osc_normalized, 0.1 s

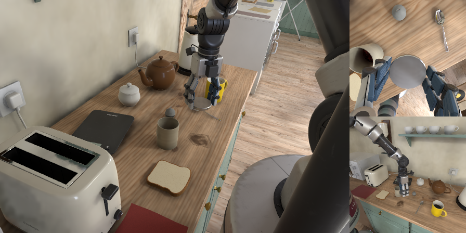R 540 -41 145, 1 0 -100, 0 -100 0, 73. Camera -114 351 587, 75 -34 -57, -37 -93 7

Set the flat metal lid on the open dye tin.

[-0.018, 0.127, 0.018, 0.000, 0.000, 0.000, 0.04]
